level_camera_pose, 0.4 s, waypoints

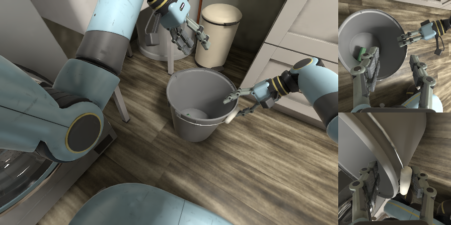R 239 453 341, -61 79 10, 61 55 -57, 57. L 81 245 404, 62 78 7, 65 -46 -61, 55. Head 21 55. Camera 699, 0 82 57, 100 0 0
R560613335439579510561555443057 L520561351562578507565454439055 E500500

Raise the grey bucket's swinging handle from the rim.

R560603335439579510561555443056 L520561351562578508565454440055
